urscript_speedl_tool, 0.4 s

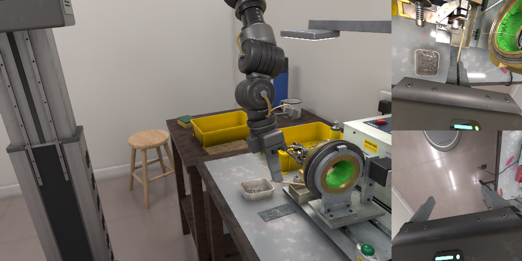R -285 -76 328, 0 100 0, 97 0 23, 110. L 164 385 626, 22 96 -17, 14 -20 -97, 3. Camera 478, -3 37 93, 100 9 0

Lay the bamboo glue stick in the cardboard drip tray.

speedl(in_tool([0.000, 0.000, 0.000, 0.00, 0.00, 0.00]), a=5) # right
rq_move(0) # right
speedl(in_tool([0.013, -0.008, 0.034, 0.00, 0.00, 0.00]), a=5) # left
rq_move(255) # left
